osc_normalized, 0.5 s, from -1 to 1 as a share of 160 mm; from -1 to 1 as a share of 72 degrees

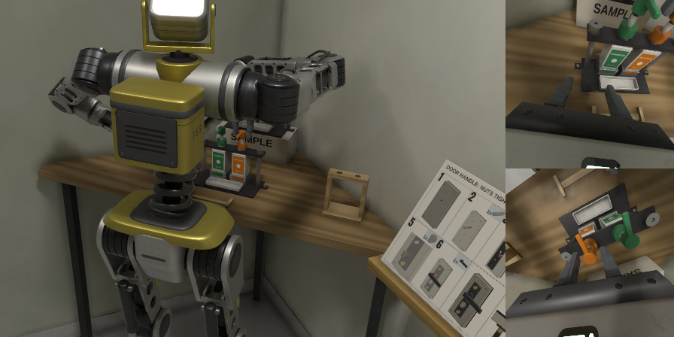R 454 -16 175, 1 0 -100, 24 97 0, 38. L 355 120 89, 77 -15 -61, -19 -98 0, 60. Base. Camera -1036 -500 848, 85 26 -45, 31 -95 5

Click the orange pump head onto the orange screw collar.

[-0.005, -0.005, 0.125, 0.000, 0.000, 0.000, 0.31, 0.000, 0.000, 0.000, 0.000, 0.000, 0.000, -0.09, 0.000, 0.000, 0.000]
